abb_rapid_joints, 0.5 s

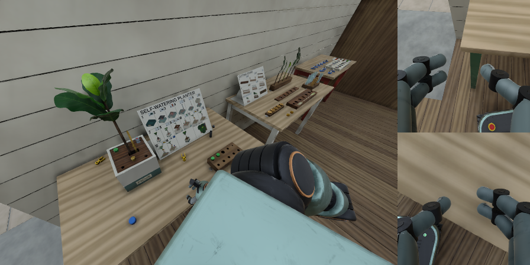R joints -49 32 125 8 -36 101, 311 -310 880, 62 7 -78, 24 -97 11, 32, tips 0 -25 145, 12 24 146, -12 25 147. L joints -57 10 137 1 -29 88, 307 242 955, 78 -6 -63, -17 -98 -11, 42, tips 0 30 146, 12 -29 147, -12 -29 146. Torso joints 833. Base. Head -56 43. Camera 96 -69 1601, 41 -60 -69, -83 -56 0
T_ROB_R: MoveAbsJ [-48.9,32.3,125.3,7.9,-35.8,101.4], vmax, fine, tool0;
T_ROB_R: g_MoveTo 31.9;
T_ROB_R: Set_thumb [0.0,-24.8,145.4];
T_ROB_R: Set_index [11.5,23.8,146.5];
T_ROB_R: Set_middle [-11.5,24.6,146.9];
T_ROB_L: MoveAbsJ [-56.9,10.5,137.2,0.8,-29.0,88.3], vmax, fine, tool0;
T_ROB_L: g_MoveTo 41.8;
T_ROB_L: Set_thumb [0.0,29.7,145.6];
T_ROB_L: Set_index [11.5,-29.4,146.7];
T_ROB_L: Set_middle [-11.5,-28.9,146.4];
Set_torso [832.6];
Set_base [0.0,0.0,0.0];
Set_head [-55.6,43.4];

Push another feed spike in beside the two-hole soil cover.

T_ROB_R: MoveAbsJ [-40.2,62.3,115.6,39.2,-47.7,100.1], vmax, fine, tool0;
T_ROB_R: g_MoveTo 32.4;
T_ROB_R: Set_thumb [0.0,-24.9,145.4];
T_ROB_R: Set_index [11.5,23.7,146.4];
T_ROB_R: Set_middle [-11.5,25.5,146.9];
T_ROB_L: MoveAbsJ [-56.9,10.5,137.2,0.7,-29.0,88.4], vmax, fine, tool0;
T_ROB_L: g_MoveTo 42.1;
T_ROB_L: Set_thumb [0.0,30.0,145.7];
T_ROB_L: Set_index [11.5,-29.7,147.0];
T_ROB_L: Set_middle [-11.5,-28.7,146.3];
Set_base [0.1,0.1,0.0];
